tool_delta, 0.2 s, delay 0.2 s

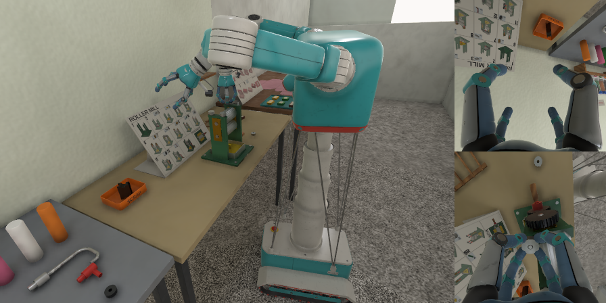R -23 373 1156, -1 100 0, 4 0 -100, 21, tips 0 -17 122, 17 0 122, 0 18 122, -17 0 122. L -212 237 845, -77 63 7, 37 54 -76, 96, tips 0 55 123, 55 0 123, 0 -55 123, -55 0 123. Base. Camera 619, -3 49 87, 100 6 0

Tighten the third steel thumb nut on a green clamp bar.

R501500500500500520505t500497500i503500500m500503500r497500500 L500500500500500500501t500501500i500500500r499500500 B500500500
